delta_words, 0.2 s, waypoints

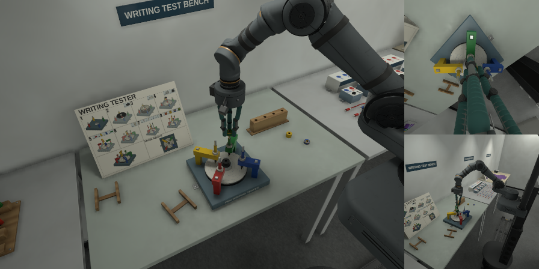R 62 598 687, 0 100 0, 91 0 42, 24. Base. Camera 786, -4 66 75, 100 7 0

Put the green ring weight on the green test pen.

R down 11 tipaway 0 close 4 B500501500
